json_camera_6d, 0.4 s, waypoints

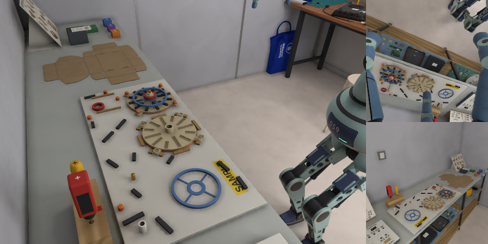R 314 -463 1085, 0 80 60, 32 57 -76, 142, tips 0 -82 147, 71 41 147, -71 41 147. Base. Camera 678, 0 -80 -60
{"arm": {"position": [0.314, -0.463, 1.085], "rotation": [0.948, -0.194, 0.253, 0.319, 0.568, -0.759], "gripper": 0.142, "thumb": [0.000, -0.082, 0.147], "index": [0.071, 0.041, 0.147], "middle": [-0.071, 0.041, 0.147]}, "base": [0.000, 0.000, 0.000]}

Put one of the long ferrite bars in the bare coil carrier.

{"arm": {"position": [0.314, -0.464, 1.085], "rotation": [0.948, -0.194, 0.253, 0.319, 0.568, -0.758], "gripper": 0.142, "thumb": [0.000, -0.082, 0.147], "index": [0.071, 0.041, 0.147], "middle": [-0.071, 0.041, 0.147]}, "base": [0.038, 0.000, 0.000]}
